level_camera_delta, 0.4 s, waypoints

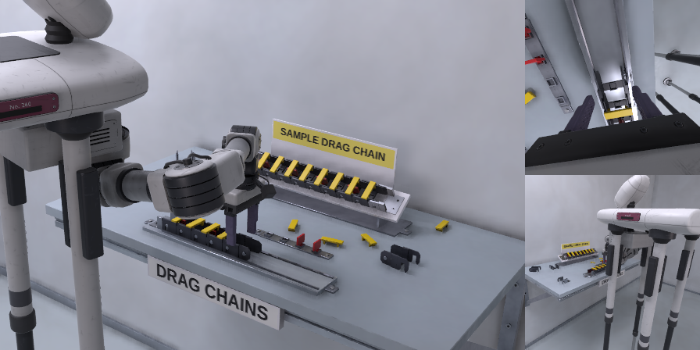R -20 768 1575, 0 100 0, -57 0 -82, 67. Base. Camera 1674, 1 37 93, 100 -4 0

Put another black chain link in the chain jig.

R475481587500470500513 B500500500
